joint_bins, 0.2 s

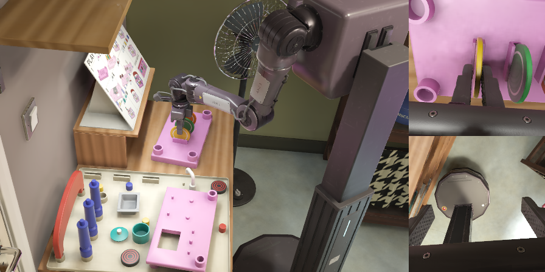R joints 121 44 -112 120 -79 18 164, 410 -170 1220, 0 0 -100, 0 -100 0, 110. L joints 7 -1 10 74 7 -82 29, 470 284 852, -3 -3 -100, 72 -69 0, 11. Torso joints 935. Base. Camera -754 1027 1995, 64 -45 -63, -53 -85 7

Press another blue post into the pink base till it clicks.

128 128 128 128 128 128 128 255 128 128 128 128 128 128 128 46 128 128 128 128
